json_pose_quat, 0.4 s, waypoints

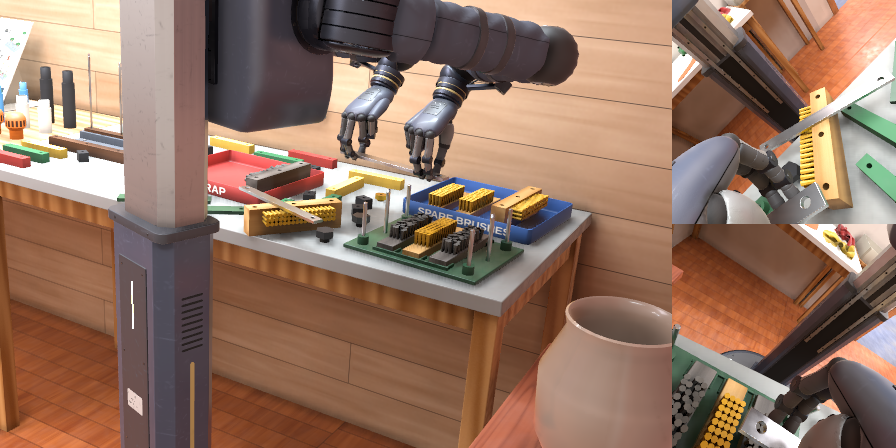R 417 -91 154, 0 -1 -100, -100 -9 0, 17, tips 15 31 124, 24 62 125, 6 62 125, -10 42 57, -22 41 52. L 401 95 154, 1 0 -100, 100 9 1, 17, tips 15 -31 124, 24 -63 125, 6 -63 125, -10 -42 56, -22 -41 51. Base. Camera -776 -1063 561, 66 68 -32, 73 -68 6
{"right": {"position": [0.417, -0.091, 0.154], "rotation": [0.001, 0.740, -0.673, 0.004], "gripper": 0.017, "thumb": [0.015, 0.031, 0.124], "index": [0.024, 0.062, 0.125], "middle": [0.006, 0.062, 0.125], "ring": [-0.010, 0.042, 0.057], "little": [-0.022, 0.041, 0.052]}, "left": {"position": [0.401, 0.095, 0.154], "rotation": [0.003, 0.674, 0.738, 0.000], "gripper": 0.017, "thumb": [0.015, -0.031, 0.124], "index": [0.024, -0.063, 0.125], "middle": [0.006, -0.063, 0.125], "ring": [-0.010, -0.042, 0.056], "little": [-0.022, -0.041, 0.051]}, "base": [0.000, 0.000, 0.000]}

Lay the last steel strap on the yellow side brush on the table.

{"right": {"position": [0.334, -0.005, 0.149], "rotation": [-0.003, 0.704, -0.711, 0.000], "gripper": 0.002, "thumb": [0.017, 0.049, 0.118], "index": [0.022, 0.054, 0.122], "middle": [0.006, 0.052, 0.121], "ring": [-0.011, 0.043, 0.056], "little": [-0.022, 0.042, 0.051]}, "left": {"position": [0.335, 0.182, 0.149], "rotation": [0.000, 0.713, 0.701, 0.001], "gripper": 0.002, "thumb": [0.016, -0.048, 0.119], "index": [0.023, -0.055, 0.122], "middle": [0.006, -0.055, 0.121], "little": [-0.021, -0.041, 0.051]}}
